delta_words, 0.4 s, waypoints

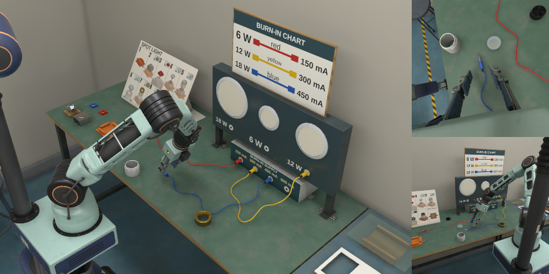R -153 1163 1433, -31 88 35, 75 0 66, 50. Base. Camera 1229, 0 58 81, 100 1 0

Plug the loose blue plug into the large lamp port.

R left 4 down 16 away 7 tipaway 0 close 21
